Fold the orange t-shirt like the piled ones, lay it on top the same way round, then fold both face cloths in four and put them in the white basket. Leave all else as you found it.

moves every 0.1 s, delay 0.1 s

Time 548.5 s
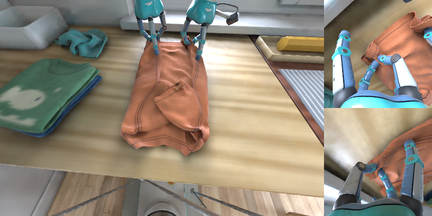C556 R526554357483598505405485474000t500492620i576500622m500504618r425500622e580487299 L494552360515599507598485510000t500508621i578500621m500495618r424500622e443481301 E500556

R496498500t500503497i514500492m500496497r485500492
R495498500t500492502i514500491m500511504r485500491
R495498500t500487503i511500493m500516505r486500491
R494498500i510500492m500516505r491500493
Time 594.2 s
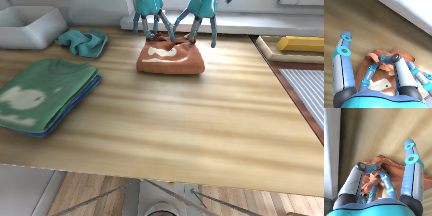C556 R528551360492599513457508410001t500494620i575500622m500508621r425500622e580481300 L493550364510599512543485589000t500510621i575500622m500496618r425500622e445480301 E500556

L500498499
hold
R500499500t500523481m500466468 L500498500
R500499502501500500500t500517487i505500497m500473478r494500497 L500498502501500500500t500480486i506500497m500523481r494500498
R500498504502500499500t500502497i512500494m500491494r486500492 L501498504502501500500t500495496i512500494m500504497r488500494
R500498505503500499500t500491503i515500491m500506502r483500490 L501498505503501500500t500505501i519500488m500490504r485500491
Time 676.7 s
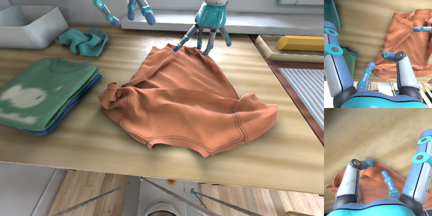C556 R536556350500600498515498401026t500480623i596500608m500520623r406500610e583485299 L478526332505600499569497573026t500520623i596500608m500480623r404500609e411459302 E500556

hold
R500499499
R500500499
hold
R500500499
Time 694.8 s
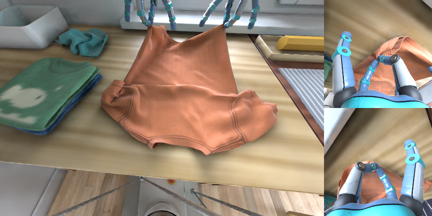C556 R551538354497600504497504400000t500491622i575500622m500502618r425500622e598477296 L491535350504600503540496591000t500507621i575500622m500494620r425500622e434467304 E500556

R501493500501501500500 L486495507501491500500
R500493500 L486495506501491500500
R500493500500501500500 L485496506501491499500
R500492500500501500500 L485497507501491499500
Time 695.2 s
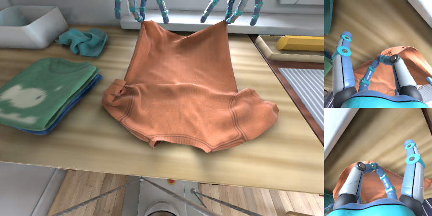C556 R551536354497600505496505400000t500491622i575500622m500502618r425500622e599475296 L485533353503600505527494596000t500507621i575500622m500494620r425500622e429465305 E500556

R501493500501501500500 L486497507500492500500
R501494500501501500500 L488497506500493500500
R500495500 L491498503501495500500
R500496499 L493499502501496500500
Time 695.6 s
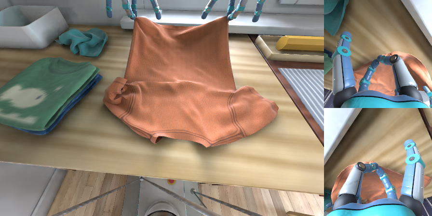C556 R551533354497600506494506400000t500491622i575500622m500502618r425500622e600474296 L479533357504600506516494599000t500507621i575500622m500494620r425500622e426465304 E500556

L496499501
L499498500500499500500
hold
hold
hold
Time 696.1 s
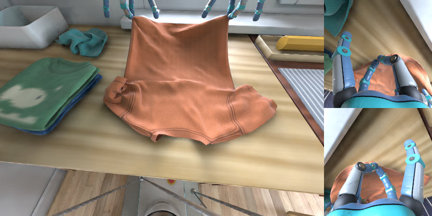C556 R551533354497600506494506400000t500491622i575500622m500502618r425500622e600474296 L478533357504600506513493599000t500507621i575500622m500494620r425500622e425465304 E500556

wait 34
R500500501 L499501501
R499502502 L498503503
R499505503 L498505504500499500500
R499507504 L497506505501498499500
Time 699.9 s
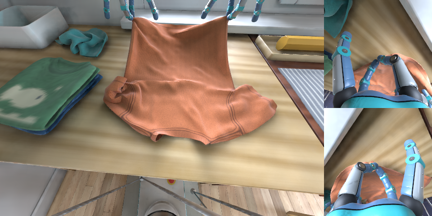C556 R551534355497600506494506400000t500491622i575500622m500502618r425500622e599474296 L477534358504600506513493599000t500507621i575500622m500494620r425500622e425466304 E500556

R499509505501501500500 L497509506
R499511506 L496511507501498500500
R499512505 L497512507501498500500
R499512505501500499500 L496511507501498500500
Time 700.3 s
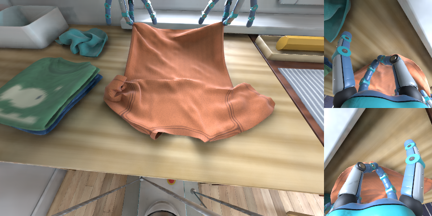C556 R551539358497600506493506400000t500491622i575500622m500502618r425500622e597477297 L476539361504600507510492599000t500507621i575500622m500494620r425500622e427469304 E500556

R499512505 L496511506
R499512505 L497512506501499500500
R499513505 L498512506501499500500
R498513505 L498512505
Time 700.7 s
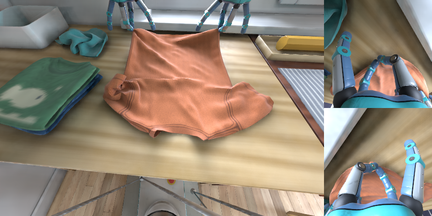C556 R550545360498600507493507400000t500491622i575500622m500502618r425500622e593480297 L474545365504600508508491599000t500507621i575500622m500494620r425500622e430473304 E500556

R499513504 L498512505500499501500
R499513504500500499500 L498513504
R500512504 L498511504
R499509503501500499500 L498509503501499500500
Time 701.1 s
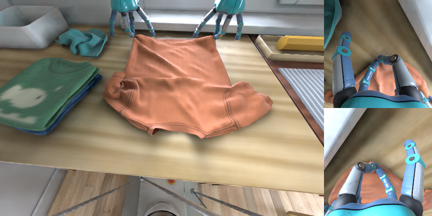C556 R550551362499600507494507400000t500491622i575500622m500502618r425500622e588483298 L474551367503600508507492599000t500507621i575500622m500494620r425500622e435477303 E500556

R499506501 L499507502
R499505500 L499505501
R500502500
R500499500500500500500
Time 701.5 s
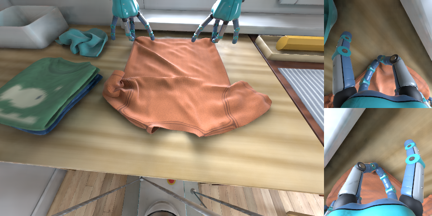C556 R550555363499600507494507400000t500491622i575500622m500502618r425500622e586485298 L473554368503600509506491599000t500507621i575500622m500494620r425500622e438480302 E500556

R500498500
hold
hold
R500498501t500510494i505500497m500492495r495500498 L500499501t500491495i505500497m500511493r494500498
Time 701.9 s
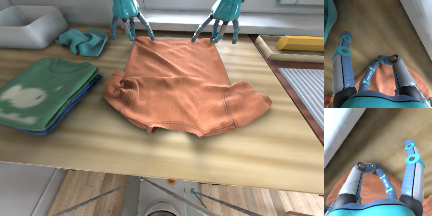C556 R550555363499600507494507400000t500491622i575500622m500502618r425500622e585485298 L473554368503600509506491599000t500507621i575500622m500494620r425500622e438480302 E500556

R501499502t500500499i512500494m500504501r488500494 L500499502t500501499i512500494m500500499r488500494
R501499502t500493501i516500490m500513504r482500489 L500499502t500508501i515500491m500490503r485500491
R501499502i514500491m500514505r485500490 L500499502i513500492r486500490
R500499503t500490502i511500492m500515504r490500492 L500499503t500511502m500487503
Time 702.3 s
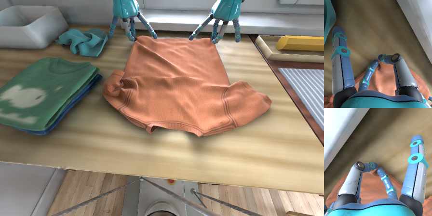C556 R550555364499600507494507400007t500488622i588500615m500509620r411500614e585485298 L473554369503600509506491599008t500512622i589500615m500490621r412500615e441481302 E500556

R500499503t500495501m500507502r496500496 L500498503t500506501m500493501r494500495
R501499503t500494500m500506500r497500497 L500498502t500506501i505500496m500493501
R501499502 L499499501500500501500t500503500e524504493
Rm500503500 Le520504494
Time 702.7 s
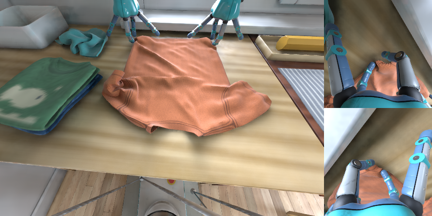C556 R550555366499600507494507400026t500480623i596500609m500519623r406500611e582485299 L473555371503600509506491599027t500521623i594500610m500480623r405500609e447482300 E500556

Lm500499500
R500498500
hold
hold
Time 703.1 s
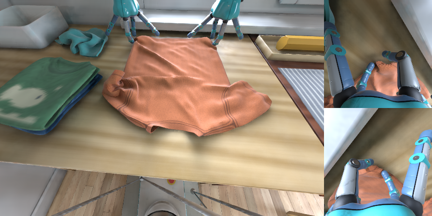C556 R550555366499600507494507400030t500478623i596500609m500521623r406500611e582485299 L473555371503600508506492599030t500522623i596500609m500479623r404500609e452483299 E500556

hold
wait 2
R501490498 L500490501
R501481498 L500482502e480488507
R501474499 L500476500e467482512
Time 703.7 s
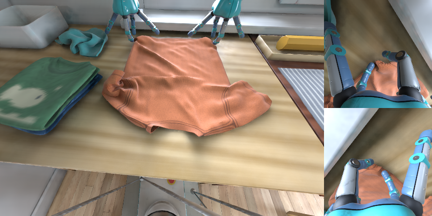C556 R551553366499600507494507400030t500478623i596500609m500521623r406500611e583485299 L473552371502600508506491599030t500522623i596500609m500479623r404500609e452482299 E500556

R501472498500501500500e510483502 L497473498500501500500
R502473495500507501500 L497474496500507500500
R504476492499513501500 L496476495500513500500m500499500
R504479489499515501500 L495480492499515500500
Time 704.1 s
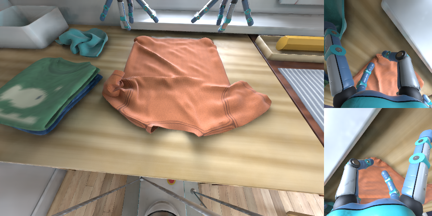C556 R551542365499600507486507401030t500478623i596500609m500521623r406500611e588478299 L472542371503600509513491599030t500522623i596500609m500479623r404500609e438474303 E500556

R503481487500515502500 L494482489499515500500
R505484484500515502500 L493483485500516501500
R506485481499515502500 L492484482500516501500
R505486480499516502500 L491486481500515500500
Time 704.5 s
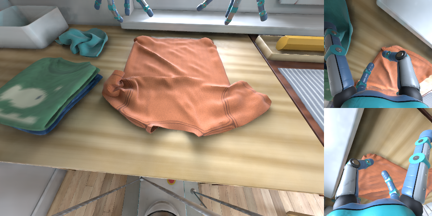C556 R553535359498600507464506407030t500478623i596500609m500522623r406500611e596475297 L469535366503600508536491593031t500522623i596500609m500478623r404500609e427468304 E500556

R505488480499516501500t500499500m500501500 L491488480500515500500t500501500
R505489479499515501500 L491488480500516501500
R505489480500515502500 L492489480499516501500
R505490481499515502500 L492490481499515501500
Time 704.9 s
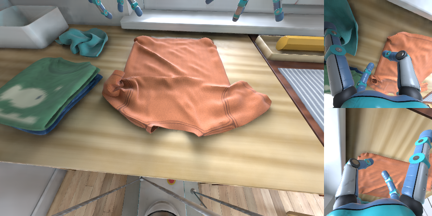C556 R555530351498600507444505418031t500477623i596500609m500522623r406500611e604473294 L465530357504600507557492582032t500522623i596500609m500478623r404500609e414463303 E500556

R505491481498516501500m500501500 L492491483499515500500
R504491481498516501500 L492491483499515500500
R504491482498515501500 L491491482499516500500
R504492481498515500500 L492491482499516501500
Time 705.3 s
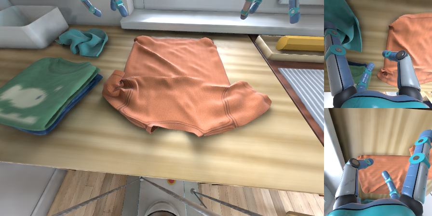C556 R557527343497600506426502433032t500477623i596500609m500523623r406500611e611472290 L462527350505600505574493567032t500522623i596500609m500478623r404500609e406460301 E500556

R504492481498516500500e510494494 L492492482499515501500t500501500m500499500
R503492481498516501500e511493493 L492492482499515500500
R503492480498515501500 L491492482499516500500
R503493480498515501500 L491493481499515501500
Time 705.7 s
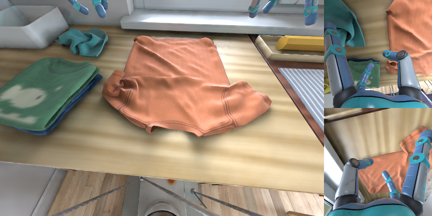C556 R559524335498600504412500452032t500477623i596500609m500523623r406500611e616470287 L458524342505600503588494547033t500523623i596500609m500477623r404500609e399457298 E500556

R504494479498515501500 L492494480499515501500
R504494479498515500500 L492494480499515500500
R503495479498515500500t500499500 L491495480499515500500
R502496481498514501500 L492496482499514500500
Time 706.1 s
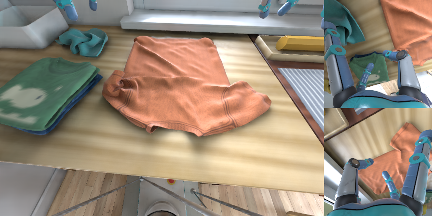C556 R560522326497600502404498474032t500477623i596500609m500523623r406500611e620469284 L454522334504600501596495526034t500523623i596500609m500477623r404500609e393455295 E500556

R503497484498512501500 L494497485499512501500
R502498488499509500500 L495498488499509501500
R501498491499506500500 L496498491499506500500
R500498495
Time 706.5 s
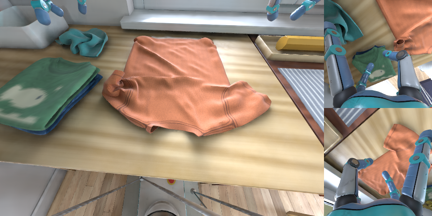C556 R561521320497600501401497490033t500476623i596500609m500523623r406500611e623468281 L451521328503600500599497510034t500523623i596500609m500477623r404500609e389454292 E500556

R500499497500501500500 L499499498500501500500
R500499499 L500499499
hold
Rm500499500
R498499498500498500500t500501500m500501500
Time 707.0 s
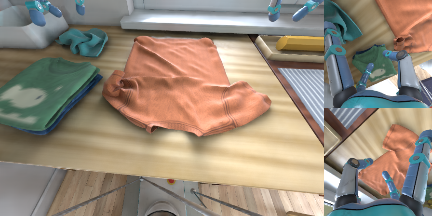C556 R561521319497600500400497492033t500476623i596500609m500523623r406500611e624468280 L451521328504600499600497508034t500523623i596500609m500477623r404500609e388454292 E500556

R496499497500495500500t500499500m500499500
R493499497500492500500t500503499i500500499m500494498r498500498
R491499496500489500500t500503500i501500499m500498500
R489500494500487500500t500504499i501500499m500494498
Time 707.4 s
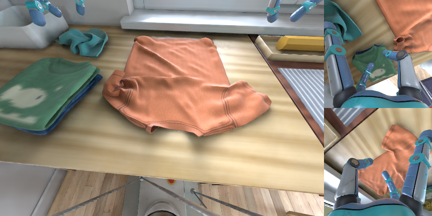C556 R559521319497600500401497485031t500477623i595500610m500522623r406500611e623469281 L451521328504600499600497508034t500523623i596500609m500477623r404500609e388454292 E500556

R486501493501485500500t500501501m500500501r497500497
R485502492501485499500t500501499m500497499r497500497
R484503491500485499500t500507497i499500500m500491496r499500499
R483504490500484500500t500501500i502500498m500499500r497500497
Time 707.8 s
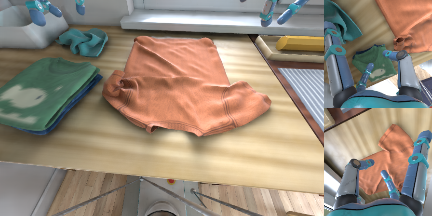C556 R553522316498600500407498464025t500480623i594500610m500519622r407500611e620470284 L451521328504600499600497508034t500523623i596500609m500477623r404500609e388454292 E500556

R483504489500484500500t500503499i501500499m500495498r498500498
R483504489501485500500t500498502i504500496m500503503r496500496
R482505488501485500500t500500501i503500497m500500501r496500497
R481506488500485500500t500505498i501500499m500493497r498500498
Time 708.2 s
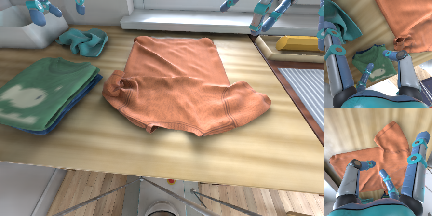C556 R546525312498600500418498443017t500483621i593500612m500514621r408500612e615472288 L451521328504600499600497508034t500523623i596500609m500477623r404500609e388454292 E500556

R481507487500484500500t500503501i504500497m500499501r496500497
R481507487500484500500t500500501m500499500r498500498
R480508486500485499500t500503499i502500498m500495498r502500501
R480508486501485499500t500499500i503500497m500502501r499500499
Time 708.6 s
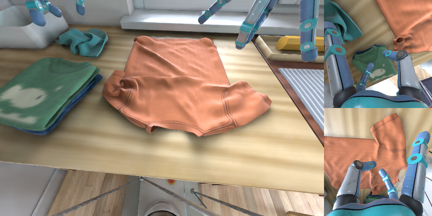C556 R538528307499600499433499425014t500485623i593500611m500513622r405500609e609475291 L451521328504600499600497508034t500523623i596500609m500477623r404500609e388454292 E500556

R480508486501485500500t500504498i501500499m500496498r501500501
R479508486500485500500t500500502i504500497m500502503r498500498
R478509485500485500500t500502501m500499502
R475511483500485500500t500502501
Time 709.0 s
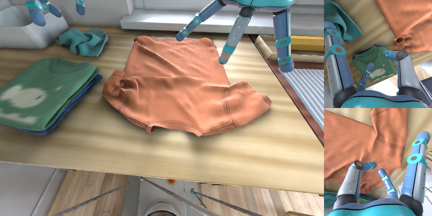C556 R529533301500600500452500412009t500487622i593500611m500510621r405500610e601478295 L451521328503600499600497508034t500523623i596500609m500477623r404500609e388454292 E500556

R472514479500486500500t500502499m500497499
R470517477500486501500t500507496i498500501m500489494r501500501
R471519477500486501500t500504501i500500499m500496501r499500500
R475522480500486500500t500501502i501500499m500499502
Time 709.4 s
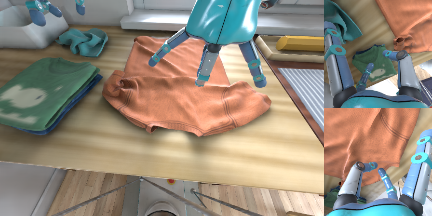C556 R517539293500600500472500404003t500491621i595500609m500507621r405500609e589483298 L451521328504600499600497508034t500523623i596500609m500477623r404500609e388454292 E500556

R481523484500488500500t500501502m500500502
R489523489500492500500t500504500m500497500
R495522494500496501500t500505500
R498519497t500504498i499500501m500494497r501500501
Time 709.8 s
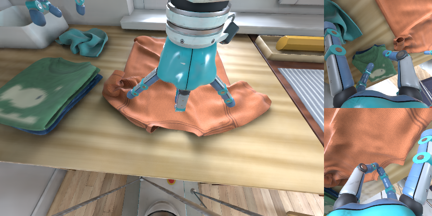C556 R508550287501600499489499401000t500493623i597500608m500506623r403500608e579490298 L451521328504600499600497508034t500523623i596500609m500477623r404500609e388454292 E500556

R499515498t500505497i495500504m500492496r504500503
R499508499t500504498i495500504r505500504
R500502499i495500504m500493497
Rt500504498i496500503r505500504
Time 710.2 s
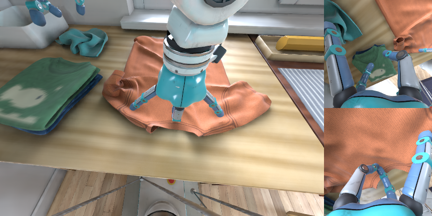C556 R507557286500600499490499400000t500495623i593500611m500504623r407500611e579494296 L451521328504600499600497508034t500523623i596500609m500477623r404500609e388454292 E500556

Rt500510494i496500503m500485491r505500504
Rt500516490i495500503m500477484r505500504
Rt500517488i494500504m500475481r505500504
Ri494500504r504500503
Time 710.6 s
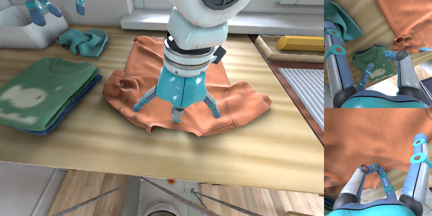C556 R508557286500600499490499400000t500495623i588500614m500503623r412500615e579494296 L451521328504600499600497508034t500523623i596500609m500477623r404500609e388454292 E500556

R500500499i495500503
R500501499t500516489i494500503r501500500
R500501499i494500503
R500501500
